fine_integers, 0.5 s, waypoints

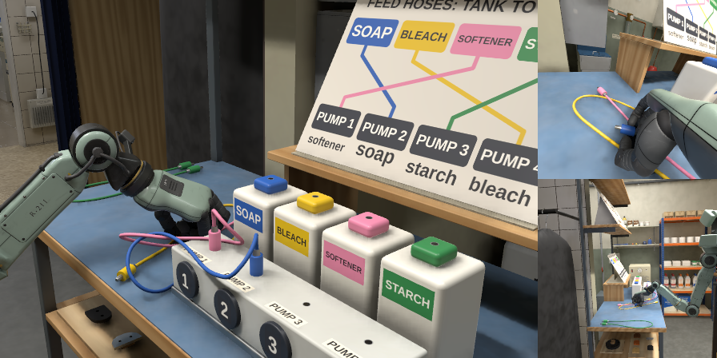R 455 417 0, -4 39 -92, 97 23 6, 12, tips 23 35 128, 23 80 130, 8 53 90, -14 48 80. Base. Camera 904 -453 443, -31 89 -32, 94 33 0
45525,41742,35,-17456,-22271,-4219,1190,2299,3525,12795,2315,7985,13024,823,5265,8956,-1356,4844,7974,0,0,0

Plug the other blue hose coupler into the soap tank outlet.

45447,41766,-230,-17447,-22279,-4186,629,2197,3862,12815,2315,7367,13053,823,5268,8969,-1355,4887,7988,-3,-1,1
